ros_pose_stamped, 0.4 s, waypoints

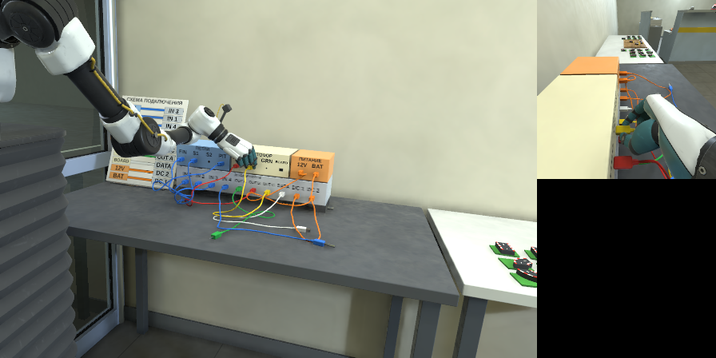R 575 -506 146, 51 -28 -81, -48 -88 0, 2, tips 11 36 123, 15 61 126, 7 45 62, -10 43 56, -22 42 51. Base. Camera -684 -681 395, 97 8 -23, 10 -99 6
pose: {position: {x: 0.5745, y: -0.5058, z: 0.1462}, orientation: {x: 0.923, y: -0.234, z: 0.296, w: 0.077}}
gripper: {position: 0.0022}
thumb: {thumb_x: 0.0112, thumb_y: 0.0358, thumb_z: 0.1232}
index: {index_x: 0.0154, index_y: 0.0607, index_z: 0.1259}
middle: {middle_x: 0.0068, middle_y: 0.0453, middle_z: 0.0624}
ring: {ring_x: -0.0101, ring_y: 0.0430, ring_z: 0.0560}
little: {little_x: -0.0218, little_y: 0.0420, little_z: 0.0511}
base: {forward: 0.0000, left: 0.0000, turn_left: 0.000}

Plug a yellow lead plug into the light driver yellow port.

pose: {position: {x: 0.5761, y: -0.5059, z: 0.1459}, orientation: {x: 0.923, y: -0.234, z: 0.297, w: 0.077}}
gripper: {position: 0.0154}
thumb: {thumb_x: 0.0135, thumb_y: 0.0245, thumb_z: 0.1231}
index: {index_x: 0.0154, index_y: 0.0702, index_z: 0.1251}
middle: {middle_x: 0.0068, middle_y: 0.0453, middle_z: 0.0644}
ring: {ring_x: -0.0101, ring_y: 0.0430, ring_z: 0.0590}
little: {little_x: -0.0218, little_y: 0.0420, little_z: 0.0531}
base: {forward: 0.0003, left: 0.0000, turn_left: 0.001}
